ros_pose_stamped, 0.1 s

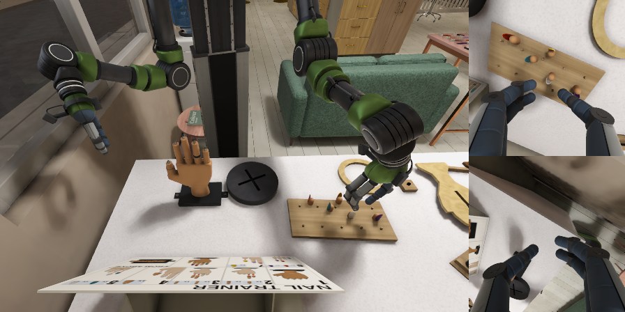R 353 -450 173, 20 7 -98, -92 -33 -21, 25, tips 0 -22 146, 12 21 147, -12 21 147. L 676 193 94, 2 -17 -99, 2 99 -17, 33, tips 0 26 146, 12 -24 147, -12 -25 147. Camera 920 -194 584, -70 16 -69, 26 97 -3
right_pose: {position: {x: 0.3528, y: -0.4499, z: 0.1734}, orientation: {x: -0.812, y: 0.574, z: -0.061, w: 0.084}}
right_gripper: {position: 0.0255}
right_thumb: {thumb_x: 0.0000, thumb_y: -0.0219, thumb_z: 0.1457}
right_index: {index_x: 0.0115, index_y: 0.0207, index_z: 0.1465}
right_middle: {middle_x: -0.0115, middle_y: 0.0207, middle_z: 0.1465}
left_pose: {position: {x: 0.6761, y: 0.1929, z: 0.0936}, orientation: {x: 0.011, y: 0.996, z: -0.085, w: 0.013}}
left_gripper: {position: 0.0333}
left_thumb: {thumb_x: 0.0000, thumb_y: 0.0258, thumb_z: 0.1456}
left_index: {index_x: 0.0115, index_y: -0.0244, index_z: 0.1468}
left_middle: {middle_x: -0.0115, middle_y: -0.0249, middle_z: 0.1466}

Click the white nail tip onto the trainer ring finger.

right_pose: {position: {x: 0.3529, y: -0.4499, z: 0.1734}, orientation: {x: -0.812, y: 0.574, z: -0.060, w: 0.084}}
right_gripper: {position: 0.0257}
right_thumb: {thumb_x: 0.0000, thumb_y: -0.0217, thumb_z: 0.1459}
right_index: {index_x: 0.0115, index_y: 0.0206, index_z: 0.1467}
right_middle: {middle_x: -0.0115, middle_y: 0.0206, middle_z: 0.1467}
left_pose: {position: {x: 0.6747, y: 0.1928, z: 0.0918}, orientation: {x: -0.168, y: 0.982, z: -0.080, w: 0.014}}
left_gripper: {position: 0.0334}
left_thumb: {thumb_x: 0.0000, thumb_y: 0.0256, thumb_z: 0.1459}
left_index: {index_x: 0.0115, index_y: -0.0248, index_z: 0.1469}
left_middle: {middle_x: -0.0115, middle_y: -0.0250, middle_z: 0.1465}
